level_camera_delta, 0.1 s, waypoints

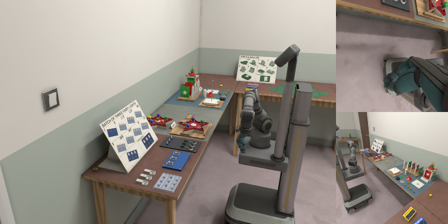R 414 776 1369, 20 86 -47, -25 51 82, 0, tips 12 34 104, 20 40 105, 6 41 105. Base. Camera 1640, 0 37 93, 100 1 0

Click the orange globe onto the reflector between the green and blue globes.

R500545500500500500501t501504500i500499499m500499499 B500500500
